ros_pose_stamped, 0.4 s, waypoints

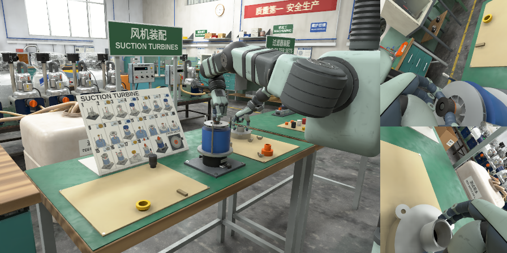R 657 -367 43, 0 0 -100, 87 48 0, 49, tips 13 8 105, 20 70 105, 5 70 105, -8 33 55. L 497 7 172, 0 0 -100, 84 -54 0, 11, tips 14 -23 91, 15 -56 92, 6 -37 53, -9 -36 48. Base. Camera -164 769 416, 70 -67 -26, -69 -73 1
right_pose: {position: {x: 0.6567, y: -0.3674, z: 0.0435}, orientation: {x: 0.508, y: 0.862, z: -0.001, w: 0.003}}
right_gripper: {position: 0.0492}
right_thumb: {thumb_x: 0.0128, thumb_y: 0.0082, thumb_z: 0.1045}
right_index: {index_x: 0.0196, index_y: 0.0700, index_z: 0.1054}
right_middle: {middle_x: 0.0053, middle_y: 0.0701, middle_z: 0.1053}
right_ring: {ring_x: -0.0083, ring_y: 0.0335, ring_z: 0.0551}
left_pose: {position: {x: 0.4972, y: 0.0066, z: 0.1720}, orientation: {x: -0.878, y: -0.478, z: -0.001, w: 0.001}}
left_gripper: {position: 0.0107}
left_thumb: {thumb_x: 0.0141, thumb_y: -0.0233, thumb_z: 0.0907}
left_index: {index_x: 0.0152, index_y: -0.0557, index_z: 0.0917}
left_middle: {middle_x: 0.0057, middle_y: -0.0374, middle_z: 0.0532}
left_ring: {ring_x: -0.0085, ring_y: -0.0359, ring_z: 0.0475}
base: {forward: 0.0000, left: 0.0000, turn_left: 0.000}

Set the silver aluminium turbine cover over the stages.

right_pose: {position: {x: 0.6571, y: -0.3668, z: 0.0437}, orientation: {x: 0.506, y: 0.863, z: 0.002, w: 0.000}}
right_gripper: {position: 0.0499}
right_thumb: {thumb_x: 0.0128, thumb_y: 0.0080, thumb_z: 0.1045}
right_index: {index_x: 0.0196, index_y: 0.0696, index_z: 0.1054}
right_middle: {middle_x: 0.0052, middle_y: 0.0702, middle_z: 0.1052}
right_ring: {ring_x: -0.0081, ring_y: 0.0342, ring_z: 0.0540}
left_pose: {position: {x: 0.4983, y: 0.0062, z: 0.1724}, orientation: {x: -0.867, y: -0.498, z: -0.001, w: 0.003}}
left_gripper: {position: 0.0121}
left_thumb: {thumb_x: 0.0139, thumb_y: -0.0223, thumb_z: 0.0907}
left_index: {index_x: 0.0152, index_y: -0.0567, index_z: 0.0917}
left_middle: {middle_x: 0.0057, middle_y: -0.0370, middle_z: 0.0535}
left_ring: {ring_x: -0.0085, ring_y: -0.0359, ring_z: 0.0474}
base: {forward: -0.0001, left: -0.0006, turn_left: 0.000}
